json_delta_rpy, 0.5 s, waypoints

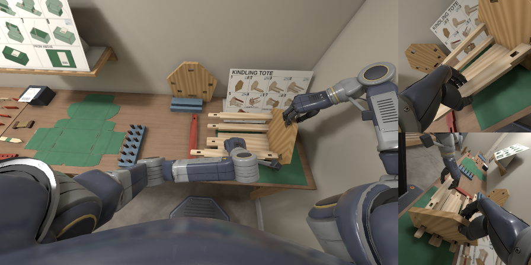R 445 -343 1128, 0 3 -100, 4 100 3, 12, tips 15 32 124, 25 59 125, 7 60 125, -10 42 56, -22 42 51. L 340 -139 1013, 4 -1 -100, -100 6 -4, 30, tips 16 -24 124, 20 -69 126, 4 -68 125, -12 -67 122, -28 -64 110. Base. Head 4 60. Camera 98 4 1604, 50 3 -87, 6 -100 0

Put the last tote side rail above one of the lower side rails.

{"right": {"position": {"x": 0.0, "y": -1.9, "z": -6.9}, "rotation": {"roll": -0.2, "pitch": 0.3, "yaw": 0.0}, "grip": 0.01, "thumb": {"thumb_x": 3.9, "thumb_y": 31.1, "thumb_z": -13.2}, "index": {"index_x": -4.5, "index_y": -15.5, "index_z": -6.4}, "middle": {"middle_x": -1.7, "middle_y": -14.2, "middle_z": -7.5}, "ring": {"ring_x": -0.1, "ring_y": 0.2, "ring_z": -0.3}, "little": {"little_x": 0.5, "little_y": -0.4, "little_z": 0.4}}, "left": {"position": {"x": -3.6, "y": -8.4, "z": 3.1}, "rotation": {"roll": -0.1, "pitch": 1.7, "yaw": 0.5}, "grip": 0.16, "thumb": {"thumb_x": -0.7, "thumb_y": -30.9, "thumb_z": -10.9}, "index": {"index_x": -0.3, "index_y": 15.9, "index_z": -4.3}, "middle": {"middle_x": 0.4, "middle_y": 8.8, "middle_z": -3.1}, "ring": {"ring_x": 0.5, "ring_y": 4.7, "ring_z": -1.3}, "little": {"little_x": 0.2, "little_y": -0.6, "little_z": 0.0}}, "head": {"pan": -0.2, "tilt": -0.1}}
